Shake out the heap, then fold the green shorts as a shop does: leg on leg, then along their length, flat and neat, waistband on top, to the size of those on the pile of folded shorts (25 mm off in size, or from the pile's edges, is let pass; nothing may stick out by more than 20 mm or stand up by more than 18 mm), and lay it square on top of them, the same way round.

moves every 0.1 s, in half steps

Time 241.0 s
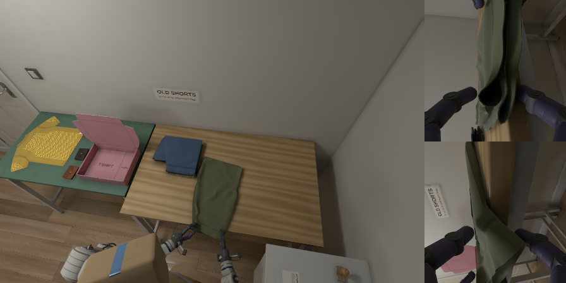C553 R493839343483518597493598480044t500468646i500529646e533789246 L459835352577518562492598481044t500531645i500471646e361790309

R499492502t500508499i500489499 L501496498t500497500i500504500
R499492502t500501501i500502502 L501494498t500490498i500515496
R499494502t500506499i500490498 Lt500504502i500494503
R499494502t500501501i500501501 L500496500t500499501i500500501
R499494502t500507498i500489497 L502494501t500496500i500505500
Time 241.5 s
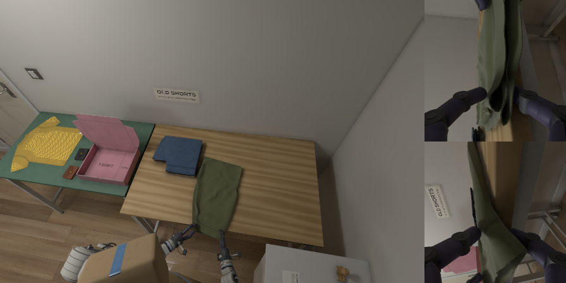C553 R493838344483518597493598480028t500476645i500520645e534789247 L459835353577518562492598481026t500524645i500481645e361790309

R499494502t500502501i500501501 Lt500487496i500518494
R499492502t500508498i500487496 Lt500480492i500528487
R499492502t500518493i500474488 L500496500t500478490i500529484
R499492502t500529486i500460476 L500494500t500484494i500520490
R499492502t500524488i500468480 L500494500t500485494
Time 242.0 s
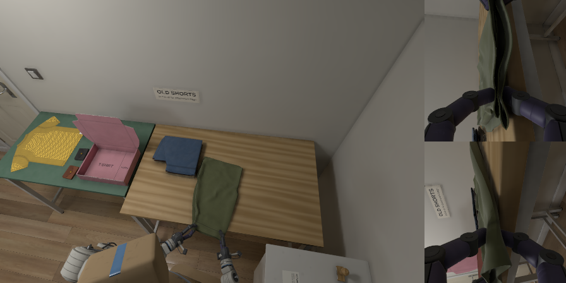C553 R493837345483518597493598480002t500487642i500506641e534788247 L459834353577518562492598481002t500513642i500494642e361790310

R499494502i500471482 Lt500482492i500524487
R499494502t500523488i500470481 L502496501t500477488i500530480
R499492502i500469481 Lt500476487i500531479
R498494499t500524487i500469480 L502498501t500475486i500532478
L501498503
